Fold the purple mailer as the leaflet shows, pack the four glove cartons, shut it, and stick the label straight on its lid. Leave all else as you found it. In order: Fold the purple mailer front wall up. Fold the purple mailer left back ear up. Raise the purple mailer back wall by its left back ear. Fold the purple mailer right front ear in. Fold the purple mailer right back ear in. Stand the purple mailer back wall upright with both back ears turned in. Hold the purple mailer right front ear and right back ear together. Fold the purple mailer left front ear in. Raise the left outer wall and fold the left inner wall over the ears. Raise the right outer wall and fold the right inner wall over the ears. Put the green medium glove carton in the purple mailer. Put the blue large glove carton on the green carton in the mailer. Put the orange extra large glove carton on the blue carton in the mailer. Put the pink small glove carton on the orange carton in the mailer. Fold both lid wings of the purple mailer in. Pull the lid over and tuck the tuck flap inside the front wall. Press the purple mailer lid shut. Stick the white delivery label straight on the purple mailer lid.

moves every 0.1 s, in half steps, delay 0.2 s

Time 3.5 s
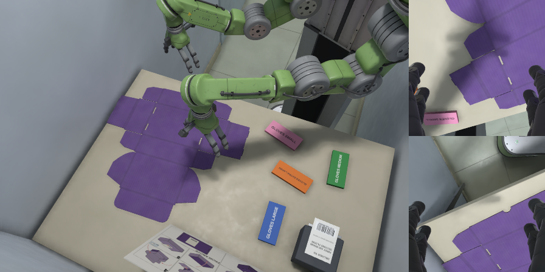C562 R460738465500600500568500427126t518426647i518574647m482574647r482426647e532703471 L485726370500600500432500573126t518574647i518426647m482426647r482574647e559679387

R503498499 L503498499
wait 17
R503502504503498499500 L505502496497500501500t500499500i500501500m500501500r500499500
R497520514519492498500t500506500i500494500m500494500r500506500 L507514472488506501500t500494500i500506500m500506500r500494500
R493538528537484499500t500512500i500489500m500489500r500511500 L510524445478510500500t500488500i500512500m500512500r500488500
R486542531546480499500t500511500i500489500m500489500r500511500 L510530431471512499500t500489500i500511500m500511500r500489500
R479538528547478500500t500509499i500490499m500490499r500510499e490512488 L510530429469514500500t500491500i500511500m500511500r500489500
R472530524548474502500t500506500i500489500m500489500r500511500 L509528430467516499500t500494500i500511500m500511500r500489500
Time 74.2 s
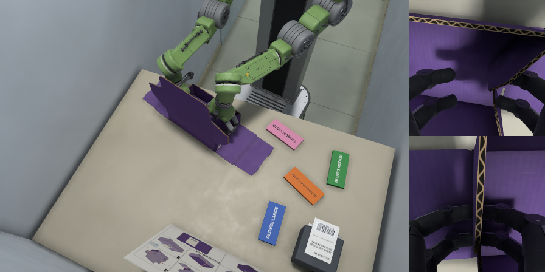C562 R458769427502600494577495437000t518490630i518505629m482508629r482492628e495714497 L494760401486599500579511440049t518533631i518468631m482468631r482532630e563704449

L501502539t501498500
L502496518
R502514506502500499500 L501478490
R502508506500500500500 L500454467
R503500505497500502500 L507434462
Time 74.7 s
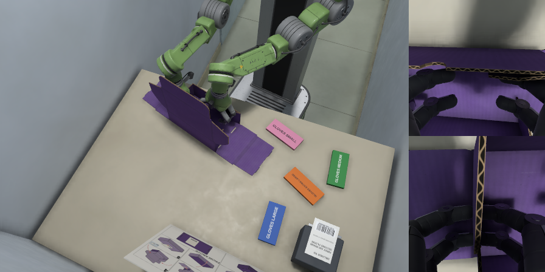C562 R458769427502600494577495437000t518490630i518505629m482508629r482492629e495714497 L493760411491600503575509435047t519531631i518468631m482468631r482532630e562704453

R503490505495500503500 L512426471t500501500
Re505510508 L512450485
R502494503498500501500 Lt499501500
Rm500476482r500524482
L501500502
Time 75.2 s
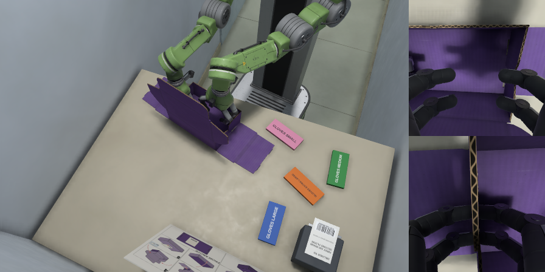C562 R458768427500600492577495437000t518490630i518504629m482507630r482493630e496715499 L495746404491600503576509435047t519531630i518468631m482468631r482532630e561696449

hold
hold
L504498502
L505498504
hold
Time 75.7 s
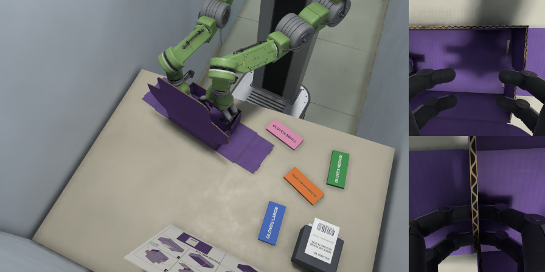C562 R458768427500600492577495437000t518490630i518504629m482507630r482493630e496715499 L495746404491600503576509435048t518532630i518468631m482468631r482532630e561696449

hold
hold
Rt500514490i500479484m500476480r500524481
hold
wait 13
Rt500514491i500479485m500475479r500524480
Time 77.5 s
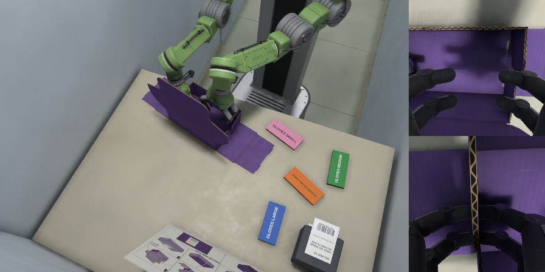C562 R458768427500600492577495437000t518490630i518504630m482507630r482493630e496715499 L495746404491600503576509435048t518532630i518468631m482468631r482532630e561696449

L503498501
hold
hold
hold
hold
hold
hold
hold
hold
hold
hold
hold
hold
hold
hold
hold
hold
Rt500514491i500480485m500475478r500524479
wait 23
Rt500513492m500475477r500525478
hold
hold
hold
hold
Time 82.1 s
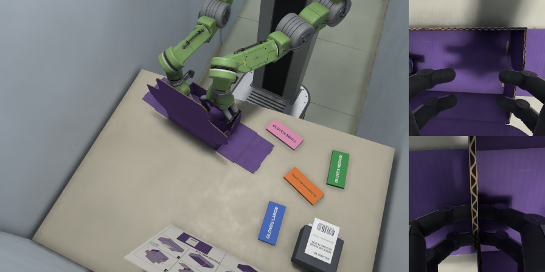C562 R458768427500600492577495437000t518491631i518504630m482507630r482493630e496715499 L495746404491600503576509435048t518532630i518468631m482468631r482532630e561696449

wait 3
R501494502 L542490466498500501500t500498500i500502500m500502500r500498500
R501490502 L582482431497498502500i500505499m500505499r500495499
R503488501 L600480418495498503500t500499500i500502500m500502500r500498500
R503488501 L600480418495498503500
R503488501 L598484419496498500500m500499500
R501490502 L595492421496498500500m500499500
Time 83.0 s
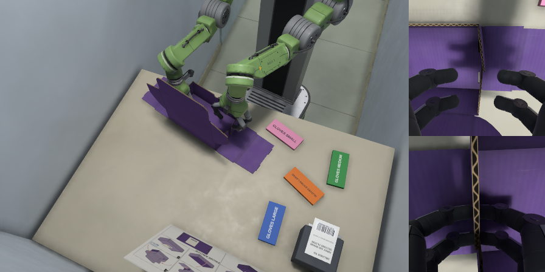C562 R458767427500600492577495437000t518491631i518504630m482507630r482493630e496715499 L509743392489599501576509436043t518530630i518471630m482471630r482529630e568697446

R501494502 L590504422494498502500
R501494502497500499500 L589516424494498502500
R501494502 L588520425494498502500
R499494503499500498500 L587520428494498502500
R499484503499500498500 L579526434494498502500
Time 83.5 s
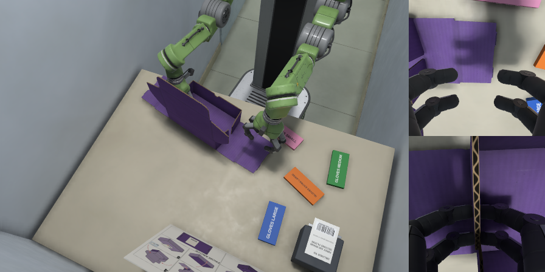C562 R458765427500600491577495437000t518491631i518504630m482507630r482493630e496715499 L534743370487599497577508437044t518530630i518471631m482470631r482530630e577698438

R501472502498500497500 L566534444494498502500
R501456502497500495500 L546546461493498500500
R499444503495500496500 L528556477491498501500
R498450504494500494500 L512560493
R499464506495498492500 L499558503
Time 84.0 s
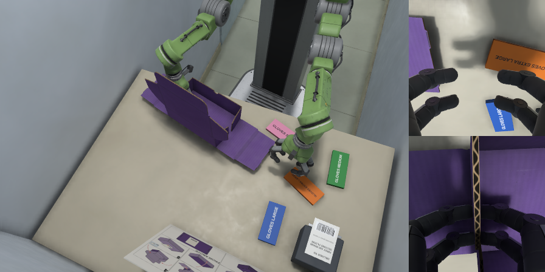C562 R458759427502599490577492437000t518491631i518504630m482507630r482493630e495712499 L553752353485599493578507437044t518530630i518471631m482470631r482530630e584701431

R498478504495500492500 L485546514
R498488501 L473530522
R499496503 L465512527501500502500
R501504502 L463502531502500503500
R501522502502500503500 L466494529504502507500
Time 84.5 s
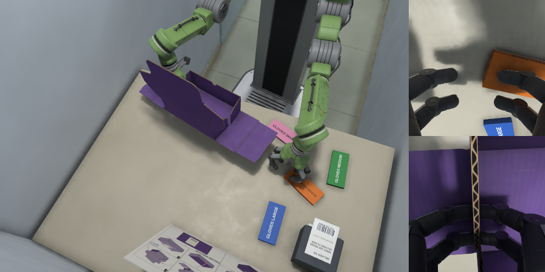C562 R458751427507599486577486437000t518491631i518504630m482507630r482493630e494709499 L552765353485598490578506438044t518530630i518471631m482470631r482530630e584708433

R503540501504500507500e501506497 L473494524505502508500e495508503
R504552500506500510500e504500500 L475492520506502510500e496506498
R504556500509500514500 L474492519509502511500
R504554500509500514500 L474486519509502511500
R503546501509500514500 L472484523506502510500
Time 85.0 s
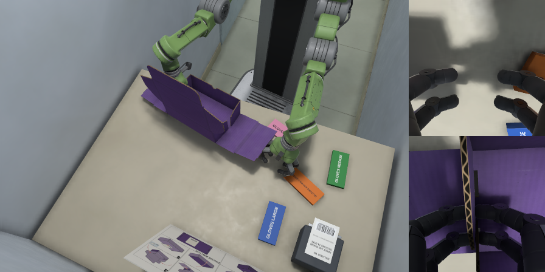C562 R458759427503599489577491437000t518490631i518504630m482507630r482493630e495710499 L543765360479598494577513437044t518530630i518471631m482470631r482530630e583710436

R501528502 L464474530505502508500
R502512503502498503500 L459464536506502506500
L454460539506502506500
R500504504501500502500 L449466539504502507500m500499500
L446474541505502508500
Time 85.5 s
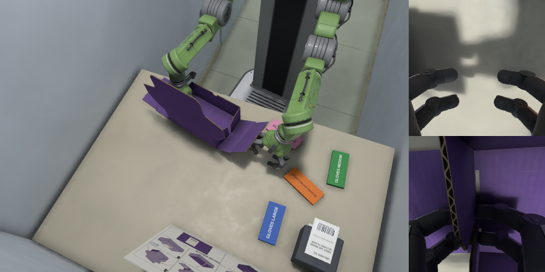C562 R458768427495600495578501437000t518490632i518504630m482507629r482493630e497712498 L534759367471596501574523437044t518530630i518471631m482471631r482530630e581707437

Rt500514490i500481486 L444482543507502507500
L445488544507502507500
L449490542505502508500
L468492528
L488496510
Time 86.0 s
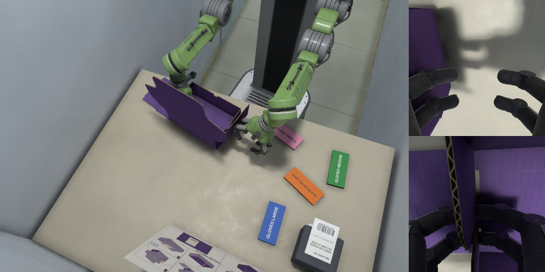C562 R458768427494600495578501437000t518490631i518504630m482507629r482493630e497712498 L519753378465594506571531437044t518530630i518471631m482470631r482530630e578705441

Li500499500
hold
L499498503
L487486517497500499500
L474476533493500497500
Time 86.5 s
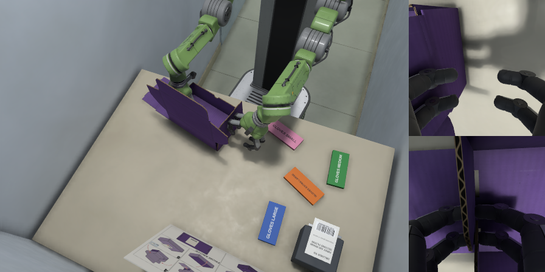C562 R458768427494600495578501437000t518490631i518504630m482507629r482493630e497712498 L515753381463592508570534437044t518530630i518471631m482470631r482530630e577706442

L466472540491498494500
L463474542489498493500i500498500
L458486538483496492500i500496501
L457504532477494491500i500494501
R504502502499500498500 L463524524471494495500i500494501
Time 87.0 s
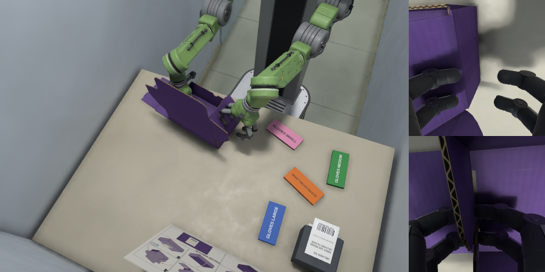C562 R458768427494600495578501437000t518490631i518504630m482507629r482493630e497712498 L508747389467594500572525436041t518530630i518473630m482470631r482530630e575705448

R502500503497500495500 L469540515463494502500
R502498503495500492500 L483552506464492506500i500494502
R500498504495500492500 L492558498467494507500i500495503
R501498502 L498560497474494504500
R500496500497502499500 L501558497483494499500i500499502
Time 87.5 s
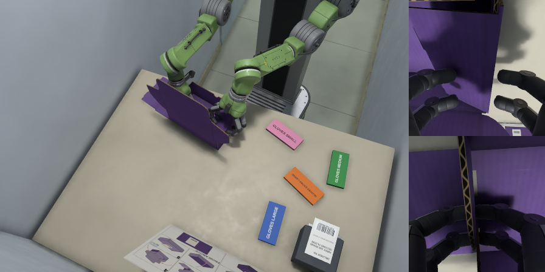C562 R458768427498600492578497437000t518490631i518504630m482508629r482493630e497713499 L500755393468590472576507436046t518530630i518468630m482470631r482530630e576713459

L502536499489496498500i500501501
R500498500 L502512499i500503500
L503502501i500504500
Li500504500
Li500505499
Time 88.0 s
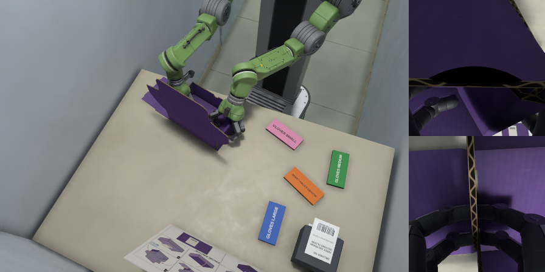C562 R458768427499600491578495437000t518491631i518504630m482508630r482493630e497713500 L499764392469587461578500438049t518530630i518466632m482470631r482530630e579719463

Li500505499
Lt500496500i500501500m500503500r500497500
Lt500494500m500505500r500495500
L504500500i500499500m500505500
L506500498t500497500m500505500r500495500
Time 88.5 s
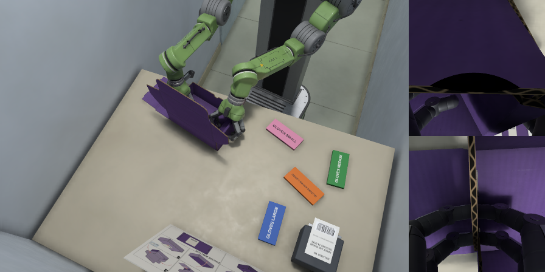C562 R458768427499600491578495437000t518491631i518504630m482508630r482493630e497713500 L499764392469587461579500438045t518528631i518467632m482471630r482528630e579719463

Lt500503500m500505500r500495500
L503500498m500505500r500495500
L503500498t500502500i500502500m500501500r500500501
L504500500t500494498i500512497m500510496r500491496
L504500500t500487494i500522491m500519490r500482490
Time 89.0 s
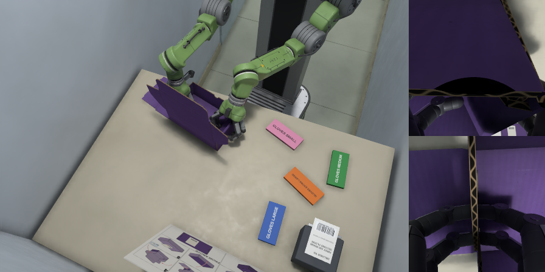C562 R458768427499600491578495437000t518491631i518504630m482508630r482493630e497713500 L500765391469587461578500438046t518528631i518466632m482476631r482522631e580719463

L505500497t500484492i500528487m500525485r500476485
Lt500489495i500519491m500519489r500481489
L504500500t501493497i500515493m500517490
Lt501495499i500509497m500514493
L503500501i500502501m500511494r500486492
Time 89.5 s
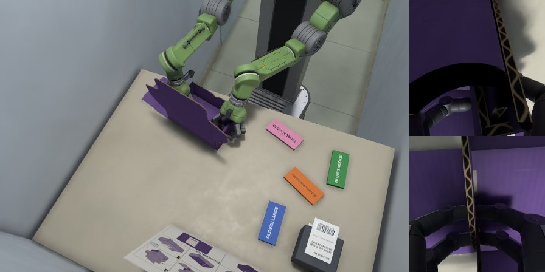C562 R458768427499600491577495437000t518490631i518504630m482507629r482493630e497713500 L501765390469587461579500438013t518515625i518486626m482488626r482514627e580719463

Li500499502m500509495r500487493
L503498501i500500501m500510494
L503498501
R503498501m500475479 L504500500i500501500r500487492
hold
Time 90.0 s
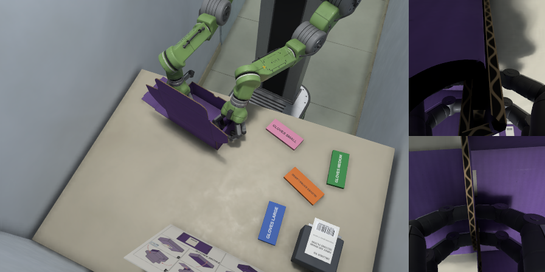C562 R458768427499600491578495437000t518490631i518504630m482508629r482493630e497713500 L502765390469587461579500438007t519512625i518489625m482490626r482512626e580719463

L504500500
hold
hold
L503498501
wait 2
Rt500507496i500489494m500486491r500514491 L503506501t499503501i500496503m500506497r500492495
Rt500499500i500499500m500499500r500501500 L503512501t499505502i500492504m500503499r500495497
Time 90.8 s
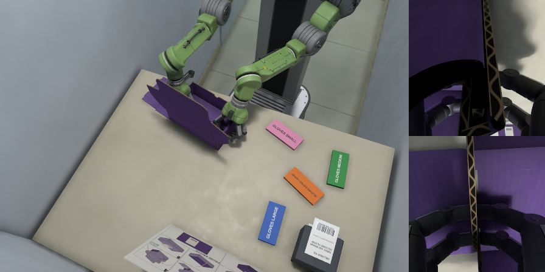C562 R458768427499600491578495437000t518491631i518504630m482508630r482493630e497713500 L502766389469587461578500438007t519512625i518489626m482490626r482511626e581720463

Ri500501500m500501500r500499500 L503516501t500506502i500494502m500501500r500498499
Rt500498500i500502500m500501500r500498500 L501522502t500505501i500495500m500499500r500501500
Rt500498499i500502499m500502499r500498499 L501522502t500504501i500496500m500498501r500503501
Rt500498500i500502500m500502500r500497500 Lt500493500i500505498m500507500r500493500
Rt500493499i500512499m500509500r500491500 L500500500t500492500r500492500
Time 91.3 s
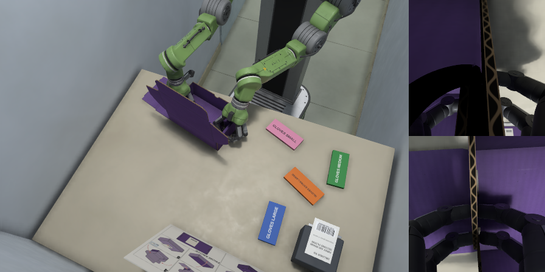C562 R458768427499600491577495437001t518488632i518506631m482509630r482492630e497713500 L502768389469586460579500438020t518518627i518482628m482488626r482511625e581720463

Rt500488500i500516500m500513501r500487501 Lr500493500
Rt500485501i500519500m500517501r500483501
Rt500489499i500515500m500513500r500486500 L501502502r500494498
Rt500494499m500508500r500491500 Li500500501
hold
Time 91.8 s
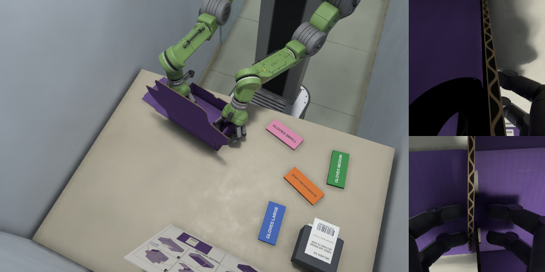C562 R458768427499600491577495437029t518476631i518521631m482522631r482479631e497713500 L502768389469587461578500438009t518512627i518487627m482489628r482510628e580720463

R501488502 L502502503500500500500i500499500m500503499r500497499
R501476502m500501500 L503504505503500498500i500500499m500500499r500501500
R499460503 L504504507511500491500t500501500i500499499m500499500
R498448504 L505500508521500484500t500502500i500498500m500498500r500502500
R498442504 L504494507529500479500t500503500i500497500m500498500r500502500
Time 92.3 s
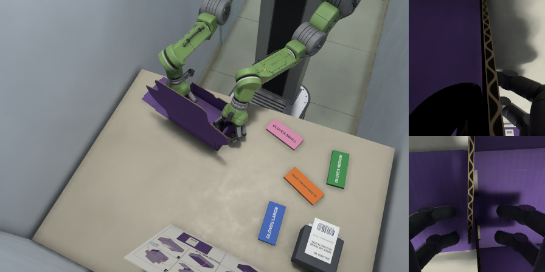C562 R458766427499600491577495437044t518470630i518530630m482529631r482470630e497712500 L502768389469587462578500438009t518511627i518486627m482489629r482511628e580720463

R498438504 L504492507533500474500i500499500m500498500
R498434504 L505490508534500471500i500501500r500501500
R498434504 L507490507535500473500t500502501i500501502m500497501r500503501
R499454503 L506490506526500481500t500502502i500499502r500504501
R501480502 Lt500503502i500498502m500497501
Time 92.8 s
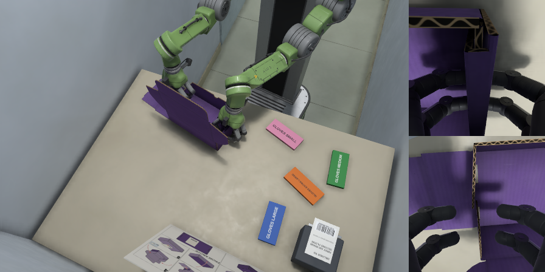C562 R457750428499600490577495437044t518470630i518530630m482530631r482470630e496705499 L504768392489598486578500438014t518514627i518485627m482486629r482513629e569711452

Lt500502502i500498502m500498501r500502501
Li500498502
R501498502 Lm500499501r500501501
hold
R497498502 Lt500495500i500503500m500503500r500497500
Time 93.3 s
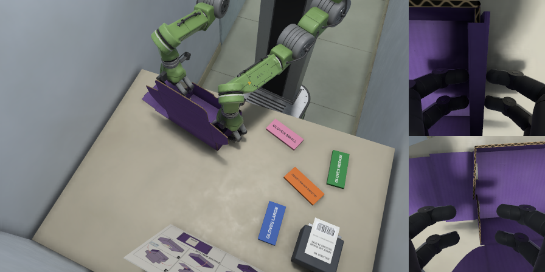C562 R457744428499600491577495437044t518470630i518530630m482530631r482470630e495702498 L505767393497600497578500438019t518518630i518483630m482483630r482517630e564705447

R485494507498498501500 L501500502i500505500m500505500r500495500
R473490513498496501500 L502498503t500495500
R469490515498496501500 L503498505500498500500t500497500i500505500m500505500r500495500
R467490516498496501500 L503498505t500497500i500505500m500505500r500495500
R466488514498496501500 Lt500502500i500500501m500505500r500495500
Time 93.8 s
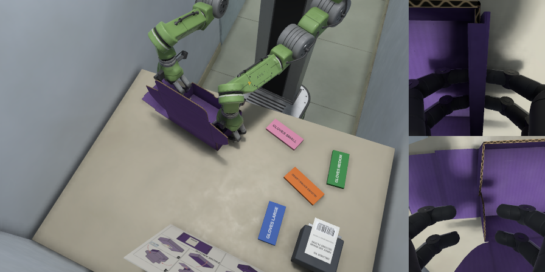C562 R453743429499600490578495438044t518470630i518530630m482530631r482470630e494702498 L505767393497600497578500438011t518513630i518486630m482486630r482514630e564705447

R468488513498496501500 L502500503t500498498i500506497m500506497r500494497
R468490513498496501500 L504500502500498500500t500491494i500515490m500514490r500485490
R468492513498494501500 L512498500t500485490i500522483m500521483r500478483
R468498513497494502500 L524494489500496500500i500521484m500522484r500477483
R469506515 L538492478500494500500
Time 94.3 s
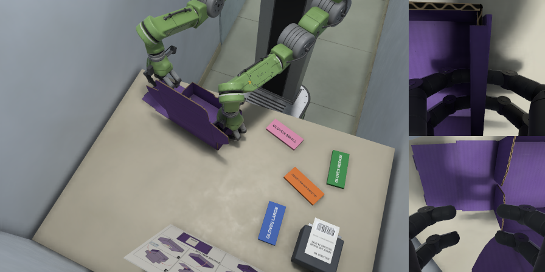C562 R444741433499599488581494441044t518470630i518530630m482530631r482470630e490701499 L505767393497600497579500439005t518511629i518490630m482490630r482511630e564706447

R467512516498496501500 L548490472501494502500
R468512513498496501500 L553490469501494502500m500522484r500478484
R468512513497496502500 L552490467500494500500
R466514514497496502500 L552490467500494500500
R466514514498496501500 L552488470501494502500
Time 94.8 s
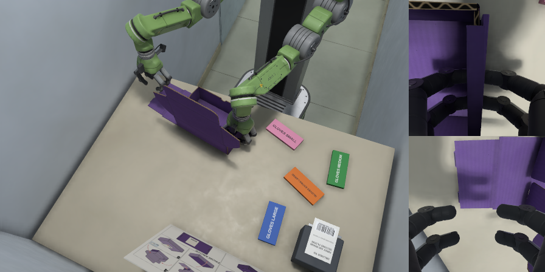C562 R435743436499599486583493445044t518470630i518530630m482530631r482470630e485702499 L515765387497600498582501443004t518510629i518490630m482490630r482510630e569706446

R467520516499496503500 L547482473501494502500
R469530515496498505500 L535466480501496502500
R472542515496500505500 L520450490502498506500
R479552516496500505500 L510446496504498510500
R488556510 L506454498506500510500
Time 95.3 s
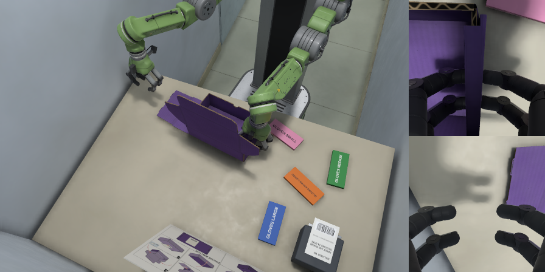C562 R425749440498599484585493448044t518470630i518530630m482530631r482470630e482705501 L527761379496600498585502447004t518510629i518490630m482490630r482510630e574705444

R499556503499500503500 L506466498509500511500
R511548495 L506478498507500512500
R525532487498500501500 L504486500505500508500
R535514480 L504496502503500505500
R541504479498500497500 L501502502501500502500
